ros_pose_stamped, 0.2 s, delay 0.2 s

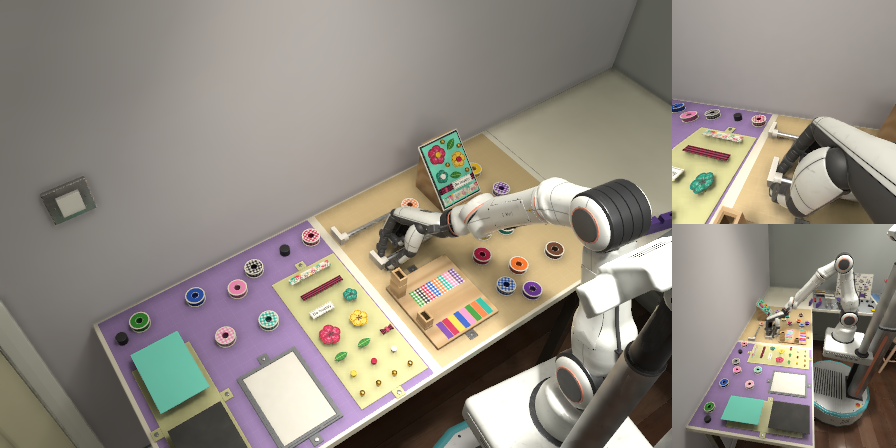R 583 161 821, -3 53 -85, 100 7 1, 6, tips 22 45 177, 23 83 178, 9 62 103, -14 58 92, -30 56 83. Base. Camera -270 696 2147, 58 -27 -77, -43 -90 0
pose: {position: {x: 0.5834, y: 0.1613, z: 0.8211}, orientation: {x: -0.653, y: -0.705, z: -0.191, w: 0.200}}
gripper: {position: 0.0060}
thumb: {thumb_x: 0.0224, thumb_y: 0.0449, thumb_z: 0.1766}
index: {index_x: 0.0228, index_y: 0.0825, index_z: 0.1781}
middle: {middle_x: 0.0089, middle_y: 0.0617, middle_z: 0.1033}
ring: {ring_x: -0.0140, ring_y: 0.0576, ring_z: 0.0917}
little: {little_x: -0.0303, little_y: 0.0558, little_z: 0.0827}
base: {forward: 0.0000, left: 0.0000, turn_left: 0.000}

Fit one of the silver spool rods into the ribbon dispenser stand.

pose: {position: {x: 0.5842, y: 0.1612, z: 0.8371}, orientation: {x: -0.653, y: -0.705, z: -0.192, w: 0.199}}
gripper: {position: 0.0000}
thumb: {thumb_x: 0.0224, thumb_y: 0.0572, thumb_z: 0.1730}
index: {index_x: 0.0239, index_y: 0.0724, index_z: 0.1741}
middle: {middle_x: 0.0089, middle_y: 0.0617, middle_z: 0.0974}
ring: {ring_x: -0.0139, ring_y: 0.0579, ring_z: 0.0851}
little: {little_x: -0.0292, little_y: 0.0571, little_z: 0.0778}
